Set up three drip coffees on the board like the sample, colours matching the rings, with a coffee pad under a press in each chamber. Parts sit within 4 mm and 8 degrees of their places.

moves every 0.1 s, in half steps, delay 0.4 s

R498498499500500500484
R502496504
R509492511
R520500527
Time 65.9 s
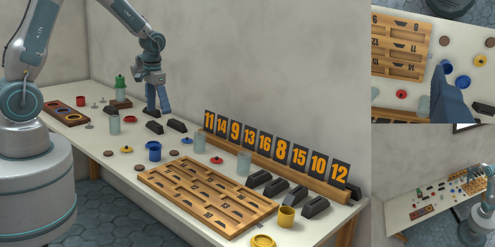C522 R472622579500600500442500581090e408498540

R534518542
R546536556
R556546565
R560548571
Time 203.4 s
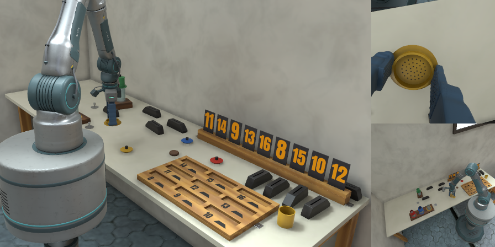C522 R420654639497599512474488596058e411507586

R426494585503500503500
R427494583
R425492583
R425492583
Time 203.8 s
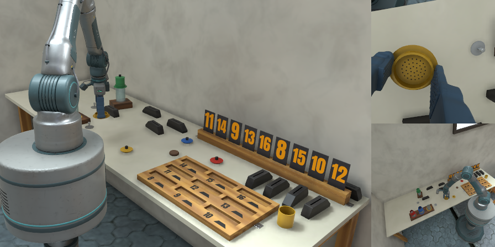C522 R404653657497599512474488596058e402512594

R425492583
R427492584
R427492584
R427494582
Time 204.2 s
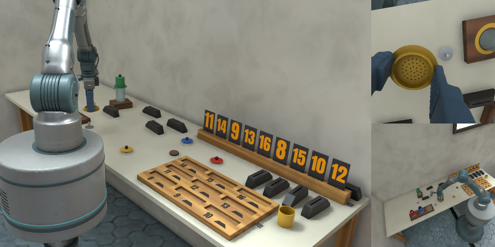C522 R389652675496599513474487596058e394519602

R428494580
R436494569
R447498558
R465506535
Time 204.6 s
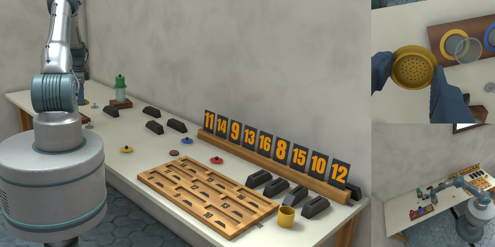C522 R373651694496599513474487596058e386529610

R482512516
R495508505
hold
hold
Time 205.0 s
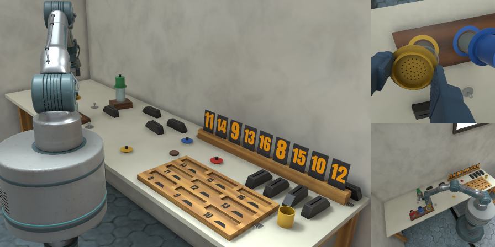C522 R359651709496599513474487596058e379542618

R500496498
R500498498
R503506497
R508514494
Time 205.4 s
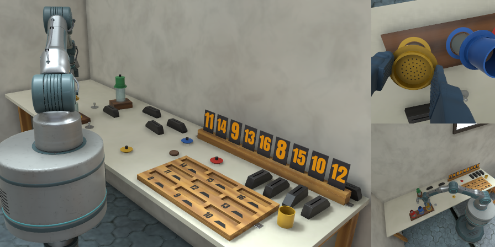C522 R357653712496599513474486596058e378546620

R505518495
R501518496
R499514498
R500508498
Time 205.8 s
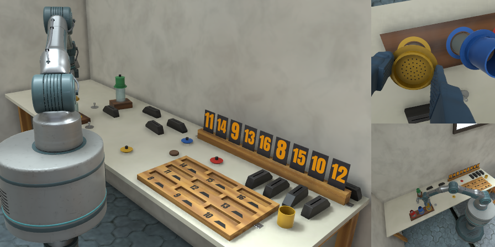C522 R357655712496599513474486596058e378546620

R500500498
hold
hold
hold
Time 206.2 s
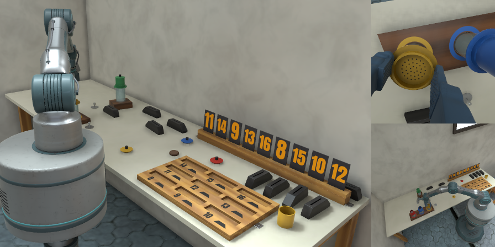C522 R358659712496599513474486596058e378548621

hold
R501498494
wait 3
R501498496500500500511
hold
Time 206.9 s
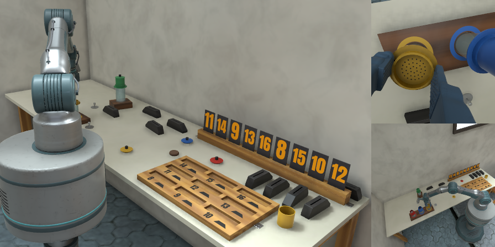C522 R358659712496599513474486596058e378549621

hold
hold
hold
hold
R498474500
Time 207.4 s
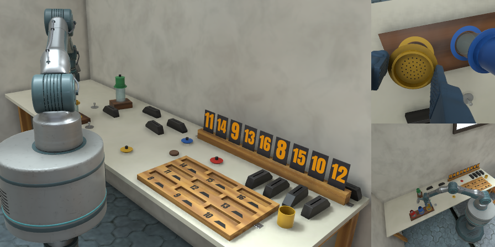C522 R358659711496599513474486596069e378548621

R502452500
R518444484500498500500
R540452460
R562468441500496500500
R574488425499496498500
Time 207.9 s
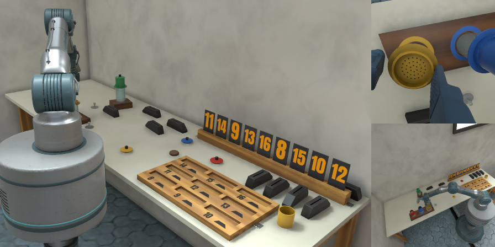C522 R358658712496599513474486596069e378548621

R582500420499496498500
R581504420498496499500
R581504420496496499500
R582504421496496499500
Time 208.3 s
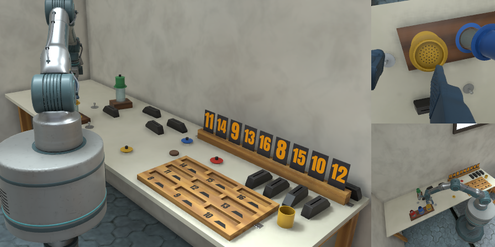C522 R366648705496599513473486595069e383536615

R581504421496496499500
R580504420498496499500
R581504420499496497500
R582504419497494497500
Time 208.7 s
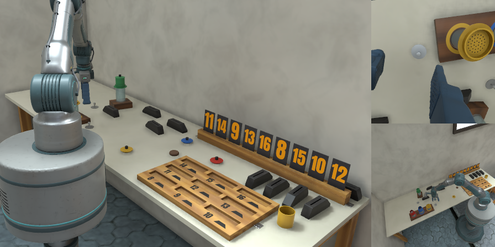C522 R383649688496599512470487594069e392524607

R581504419
R582504420498496499500
R583504421498496499500
R582506421496496499500
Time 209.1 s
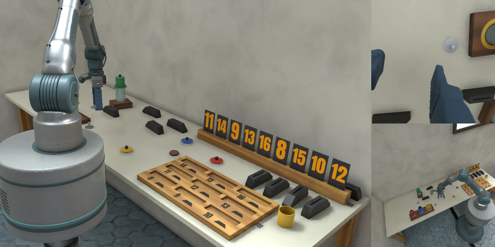C522 R401651672496599512466488593069e401516599

R580504421497496497500
R581504422497496497500
R583504421499496497500
R584506420498496499500
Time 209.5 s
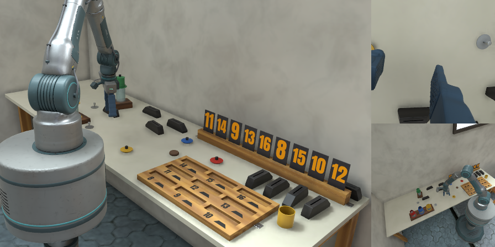C522 R418652655495599510463489592069e410511592

R583506420496496498500
R581504421496496498500
R582504422497496497500
R583504421497496497500
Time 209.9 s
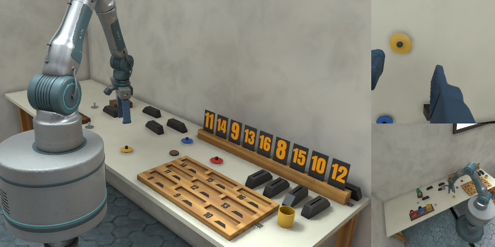C522 R436654639496599509460490591069e420508586

R582506421497496497500
R583506422498496499500
R583506420498496499500
R583504420497496496500
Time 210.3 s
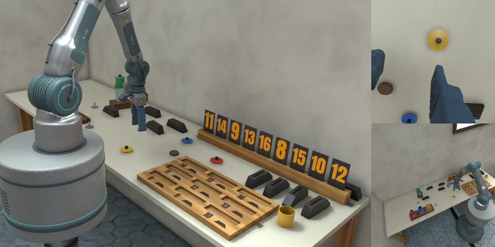C522 R453655622496600508457491590069e430507579

R584504421497496496500
R585504422496496498500
R584506422496496498500
R582506421496496498500
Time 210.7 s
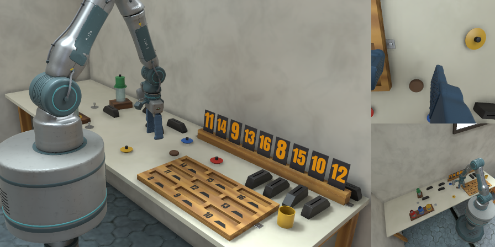C522 R471657605496600507454492588069e441508571

R583504422497496496500
R584504423497494496500
R583506423
R583506421497496498500
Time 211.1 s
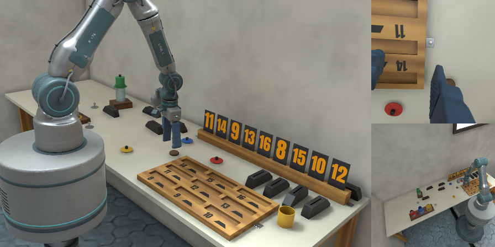C522 R488658589496600506451493587069e451510562

R584504422497496498500
R582504423497496498500
R582504424497496498500
R582506422497496498500
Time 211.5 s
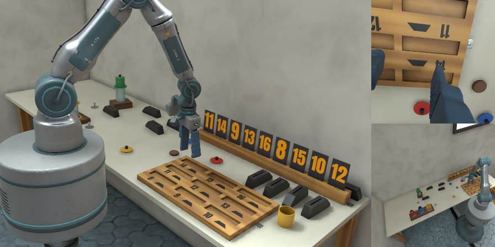C522 R506660572497600505448494585069e460514553

R583504423497496498500
R581504424497496498500
R580504424498496496500
R581504424498496496500
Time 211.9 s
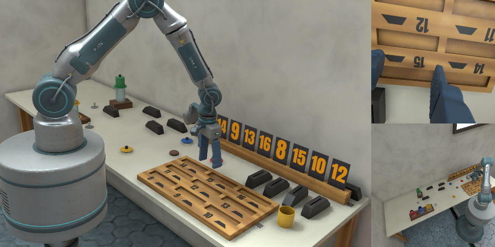C522 R523661555497600504445495584069e469520543

R580504424497496498500
R580504425497496498500
R580504424497496498500
R579504424498494496500
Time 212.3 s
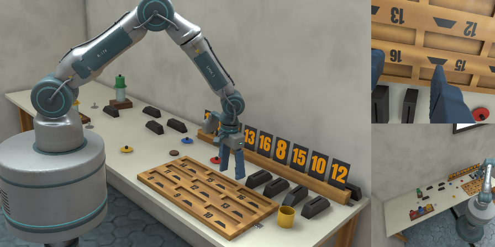C522 R541663539498600503443496582069e478528534

R579504424
R577504426498496499500
R569504435497496498500
R555506447498496496500
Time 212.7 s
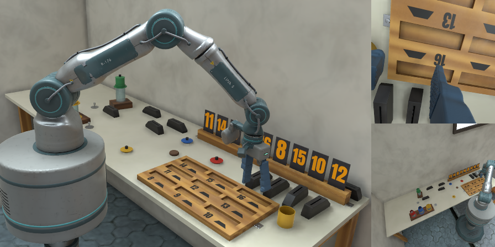C522 R559664522498600502440498580069e486539526

R535510466498496496500
R518514481
R505508494498498499500
hold
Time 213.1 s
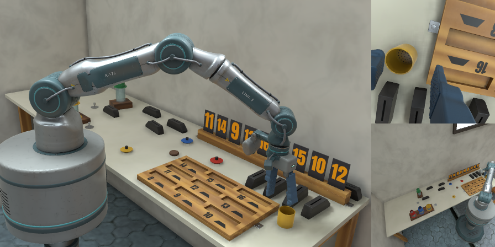C522 R575666506498600501437498578069e493556518

hold
hold
hold
hold
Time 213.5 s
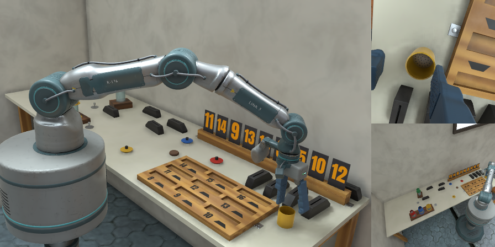C522 R581669501499600500436499576069e495564515

R496496505
hold
hold
hold
R493506502
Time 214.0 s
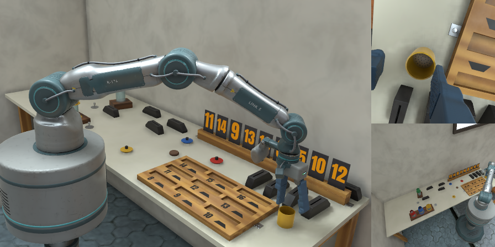C522 R581669501500600500435500576069e495564516

R490518505
R492534506
R497546503
R497544500
R497532500
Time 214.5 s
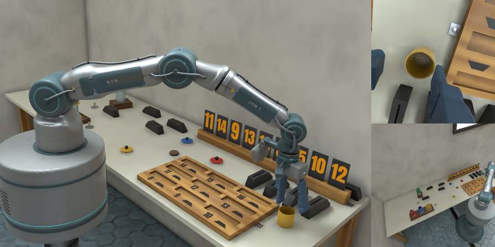C522 R581669502500600500435500576069e495564516

R497512500
hold
hold
hold
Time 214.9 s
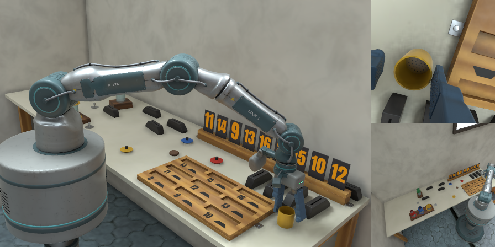C522 R580678502499600500435499576069e497569516

R497496500500500500480
hold
hold
hold
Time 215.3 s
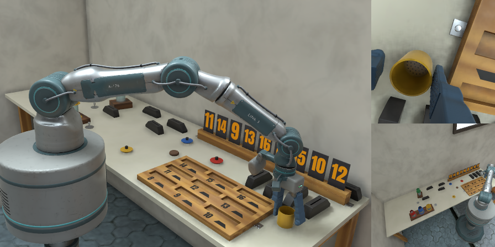C522 R580680502500600500435500576069e497570516

hold
hold
hold
R497496500498500499496
hold
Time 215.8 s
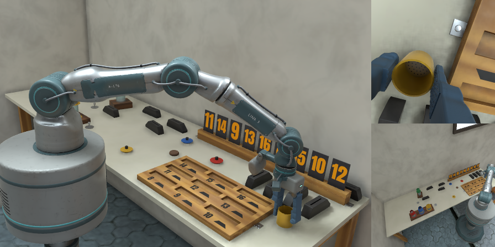C522 R580680502500600500435500576052e497570516

hold
hold
hold
R496486502
R496472502
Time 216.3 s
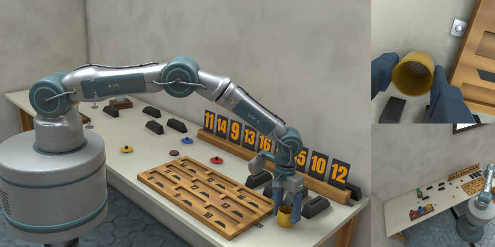C522 R580680502500600500435500576052e497570516

R492452503
R484438510
R468426528
R450426546
R432440560
R423458568502500501500
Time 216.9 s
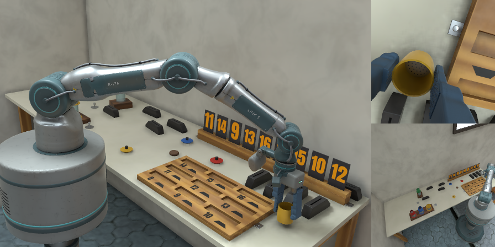C522 R580675503500600500435500576052e496566516

R418476574
R416484576
R415490574
R415492574
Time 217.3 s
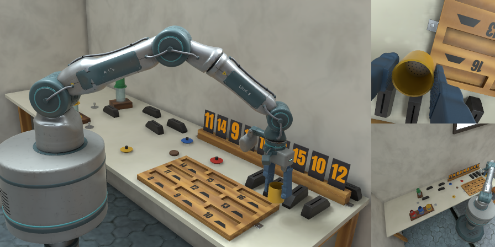C522 R570661511501600499435501576052e489546521

R416492576
R416492576
R416492576
R415492574
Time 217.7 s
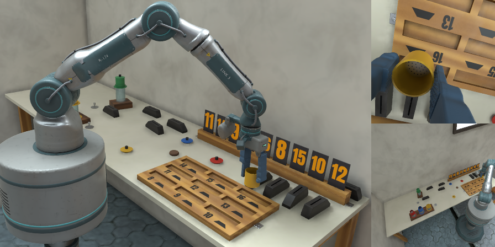C522 R553658527501600500435501576052e480531529

R415492575
R416492576
R416492576
R416492576
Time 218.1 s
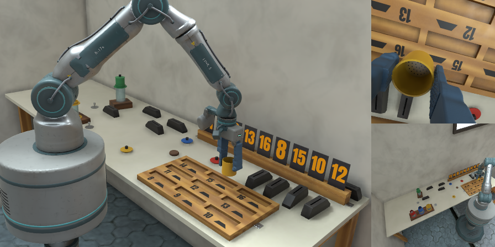C522 R536657543501600500436501576052e472521538

R416492576
R416492576
R416492576
R415492575
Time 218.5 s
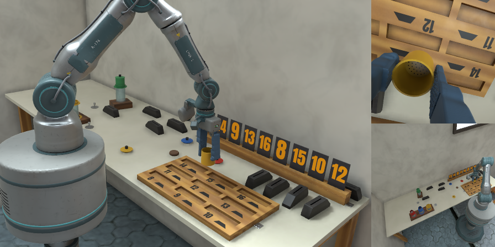C522 R518656559501600499436501576052e463514547

R416492576
R416492576
R416492576
R416492576
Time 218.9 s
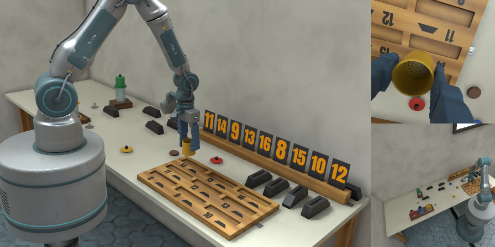C522 R501655575501600499436501576052e453510556

R416494576
R418492577
R416492576
R416492576503500503500
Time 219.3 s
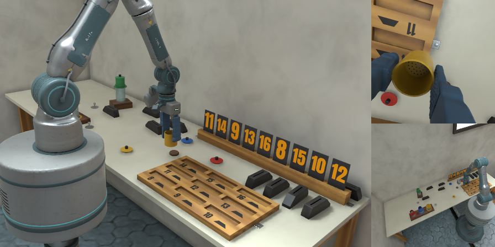C522 R483653591501600499436501576052e443507564

R416494576
R419494576
R418492574
R417492576
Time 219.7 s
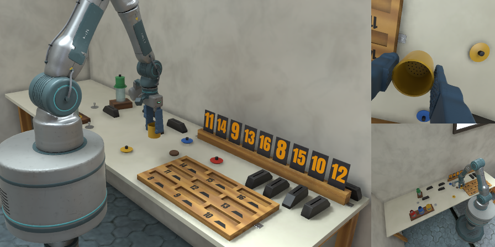C522 R466652608501600499436502576052e433505572

R417492576
R418492577
R419492576
R418492574
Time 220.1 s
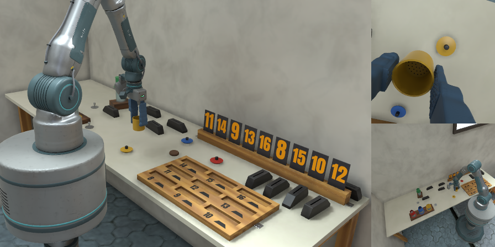C522 R448651624501600500436501577052e424506579

R417492576
R417492576
R419492576
R418492574
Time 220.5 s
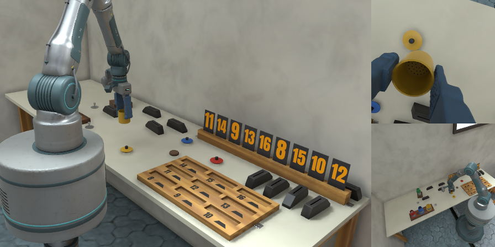C522 R431650640501600499436501577052e414508587

R418492574
R418492574
R419492573
R418492572
